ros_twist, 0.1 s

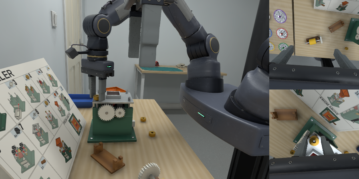R 520 -22 158, 0 0 -100, 68 -73 0, 36. L 438 269 325, 0 0 -100, 0 -100 0, 110. Base. Camera 490 553 345, -16 -95 -27, -99 15 6

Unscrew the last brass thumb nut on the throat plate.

right_twist: {linear: {x: -0.002, y: -0.003, z: 0.003}, angular: {x: 0.00, y: 0.00, z: -2.05}}
right_gripper: {position: 0.036}
left_twist: {linear: {x: 0.000, y: 0.000, z: 0.000}, angular: {x: 0.00, y: 0.00, z: 0.00}}
left_gripper: {position: 0.110}
cmd_vel: {linear: {x: 0.000, y: 0.000}, angular: {z: 0.00}}
